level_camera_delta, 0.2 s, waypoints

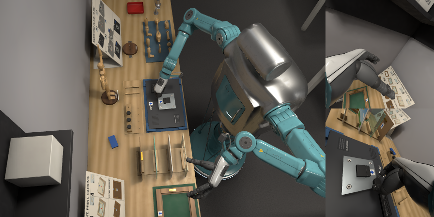R 22 1534 854, -1 100 -1, -60 -1 -80, 10, tips 15 29 124, 16 64 125, 6 45 63. L 119 982 224, -87 49 4, -1 -11 99, 96, tips 15 12 123, 21 -106 124, 4 -106 125. Base. Camera 1591, 2 90 44, 100 -3 0

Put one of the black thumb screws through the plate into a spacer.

R500500500500500500505t499495500i500505500m500500503 L500500500500500500500 B500500500
